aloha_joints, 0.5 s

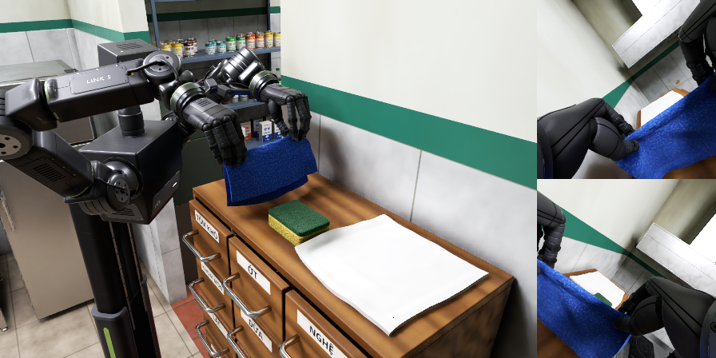R joints 13 138 19 110 92 -67 76, 458 -363 119, 41 -13 -90, 71 -58 40, 2, tips 14 29 105, 18 45 106, 3 42 106, -10 38 102, -23 40 92. L joints 133 -11 -95 55 -88 47 -130, 540 -249 119, 36 -36 -86, -74 46 -49, 3, tips 14 -27 105, 19 -43 106, 4 -42 106, -10 -38 102, -23 -40 92. Torso joints 945. Camera 636 -974 382, -18 88 -44, 98 19 -2
[2.318, -0.188, -1.664, 0.960, -1.536, 0.822, -2.277, 0.03, 0.014, -0.027, 0.105, 0.019, -0.043, 0.106, 0.004, -0.042, 0.106, -0.010, -0.038, 0.102, -0.023, -0.040, 0.092, 0.219, 2.414, 0.323, 1.923, 1.608, -1.165, 1.327, 0.02, 0.014, 0.029, 0.105, 0.018, 0.045, 0.106, 0.003, 0.042, 0.106, -0.010, 0.038, 0.102, -0.023, 0.040, 0.092, 0.945]

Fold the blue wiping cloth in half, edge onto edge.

[2.305, -0.117, -1.634, 1.202, -1.841, 0.813, -1.941, 0.00, 0.014, -0.042, 0.100, 0.017, -0.034, 0.102, 0.003, -0.039, 0.104, -0.010, -0.038, 0.102, -0.024, -0.040, 0.092, 0.319, 2.276, 0.272, 2.036, 1.458, -1.128, 1.282, 0.00, 0.014, 0.045, 0.100, 0.017, 0.034, 0.103, 0.004, 0.038, 0.104, -0.010, 0.038, 0.103, -0.023, 0.041, 0.092, 0.945]
